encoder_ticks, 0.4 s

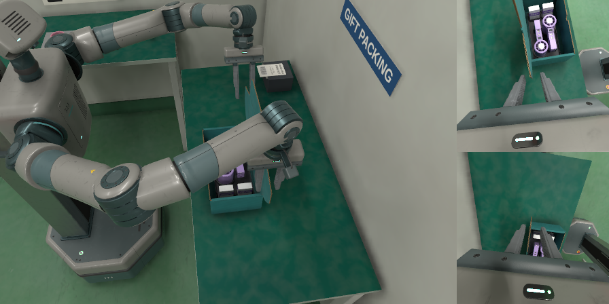R joints 120 39 -111 63 -68 99 -68, 703 -387 227, 0 3 -100, -100 0 0, 40. L joints 94 21 -71 72 103 -91 -36, 705 26 174, 0 -42 -91, -100 1 0, 40. Torso joints 539. Base. Camera 542 -829 977, 7 60 -80, 99 -12 0
3417,2496,788,2770,1280,3172,1275,40,3118,2286,1241,2873,3215,1017,1641,40,539,0,0,2048

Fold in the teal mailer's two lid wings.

3405,2505,790,2792,1277,3155,1289,40,3111,2271,1239,2871,3206,1026,1649,40,539,0,0,2048
